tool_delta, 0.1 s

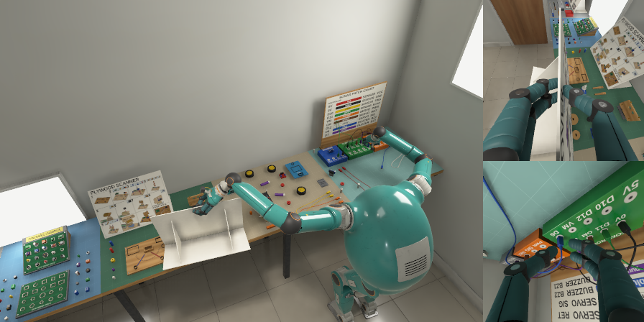R 762 1382 1674, 7 83 56, -97 -9 25, 17, tips 0 -18 146, 12 16 146, -12 18 147. L -298 1089 927, -78 62 -12, -17 -2 99, 0, tips 0 5 145, 12 -11 145, -12 -7 145. Base. Camera 2305, -6 66 75, 100 8 0

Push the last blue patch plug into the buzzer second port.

R507483486475497510501t500499500i500500500m500500500 L500500499500500500500t500474483i500522489m500527483 B500500500
